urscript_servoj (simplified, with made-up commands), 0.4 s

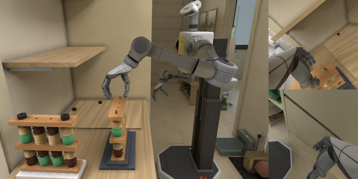R joints -34 17 -25 140 -3 -89 20, 223 -246 793, -38 -1 -93, 93 2 -38, 104, tips 9 -10 133, 25 112 135, 7 113 135, -11 113 131. L joints 0 79 15 108 75 -72 14, 536 609 1131, 0 0 -100, -100 2 0, 52, tips 13 -16 134, 25 -85 136, 7 -85 136, -12 -86 131. Torso joints 808. Base. Camera 446 1361 1400, 2 -95 -31, -100 -2 -1
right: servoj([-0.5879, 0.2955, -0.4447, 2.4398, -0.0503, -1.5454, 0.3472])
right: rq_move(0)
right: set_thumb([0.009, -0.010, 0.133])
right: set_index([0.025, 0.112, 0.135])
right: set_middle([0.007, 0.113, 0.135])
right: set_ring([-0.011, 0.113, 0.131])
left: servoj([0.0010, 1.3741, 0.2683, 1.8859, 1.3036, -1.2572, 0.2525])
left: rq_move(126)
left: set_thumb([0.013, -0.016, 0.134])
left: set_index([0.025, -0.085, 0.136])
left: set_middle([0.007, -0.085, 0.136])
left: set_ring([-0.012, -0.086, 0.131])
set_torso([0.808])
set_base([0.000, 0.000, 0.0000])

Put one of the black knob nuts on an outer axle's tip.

right: servoj([-0.5884, 0.2945, -0.4465, 2.4395, -0.0525, -1.5450, 0.3476])
left: servoj([0.1733, 1.3370, 0.0243, 2.0502, 1.1590, -1.2712, 0.4869])
left: rq_move(142)
left: set_thumb([0.013, -0.017, 0.134])
left: set_index([0.025, -0.081, 0.136])
left: set_middle([0.007, -0.081, 0.136])
left: set_ring([-0.012, -0.081, 0.131])
set_base([0.000, 0.000, 0.0001])
